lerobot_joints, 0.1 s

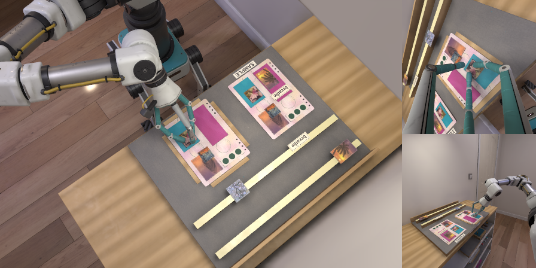R joints 147 55 -109 131 -100 73 71, 582 -142 44, 57 7 -82, -81 -10 -58, 22, tips 0 -18 200, 15 9 199, -15 9 199. Torso joints 112. Base. Camera 860 -271 997, -27 16 -95, 52 85 0
{"j1.pos": 147.4, "j2.pos": 55.4, "j3.pos": -108.7, "j4.pos": 131.4, "j5.pos": -100.1, "j6.pos": 72.8, "j7.pos": 70.9, "grip.pos": 13, "thumb_x.pos": 0.0, "thumb_y.pos": -18.1, "thumb_z.pos": 199.6, "index_x.pos": 15.3, "index_y.pos": 9.1, "index_z.pos": 199.0, "middle_x.pos": -14.6, "middle_y.pos": 8.7, "middle_z.pos": 198.8, "t1.pos": 111.9, "forward.pos": 0.0, "left.pos": 0.0, "turn_left.pos": 0.0}

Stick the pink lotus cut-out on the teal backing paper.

{"j1.pos": 146.5, "j2.pos": 55.4, "j3.pos": -109.0, "j4.pos": 131.9, "j5.pos": -101.4, "j6.pos": 72.4, "j7.pos": 71.7, "grip.pos": 15, "thumb_x.pos": 0.0, "thumb_y.pos": -19.4, "thumb_z.pos": 199.4, "index_x.pos": 16.8, "index_y.pos": 10.4, "index_z.pos": 199.6, "middle_x.pos": -16.2, "middle_y.pos": 9.8, "middle_z.pos": 199.4, "t1.pos": 111.8, "forward.pos": 0.1, "left.pos": -0.1, "turn_left.pos": 0.0}
